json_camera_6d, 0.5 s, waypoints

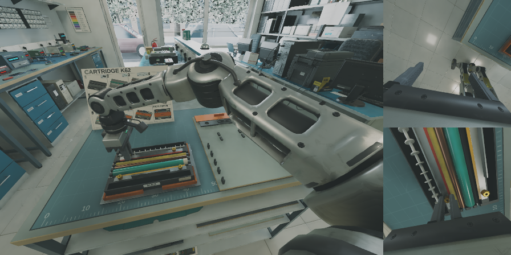R -228 98 488, 0 80 60, 9 60 -80, 13. L -478 161 138, 0 80 60, 91 -25 34, 110. Base. Head -25 37. Camera 432, 0 -80 -60
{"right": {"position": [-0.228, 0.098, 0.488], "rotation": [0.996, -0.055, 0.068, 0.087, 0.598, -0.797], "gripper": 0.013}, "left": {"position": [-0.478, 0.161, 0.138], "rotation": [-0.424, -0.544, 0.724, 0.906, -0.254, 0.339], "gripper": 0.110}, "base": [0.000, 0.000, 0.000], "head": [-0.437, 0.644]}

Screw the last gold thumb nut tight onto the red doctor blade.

{"right": {"position": [-0.228, 0.097, 0.489], "rotation": [0.996, -0.057, 0.071, 0.091, 0.600, -0.794], "gripper": 0.028}, "left": {"position": [-0.479, 0.161, 0.138], "rotation": [-0.424, -0.544, 0.724, 0.906, -0.254, 0.339], "gripper": 0.110}, "base": [0.000, 0.000, 0.000], "head": [-0.434, 0.644]}
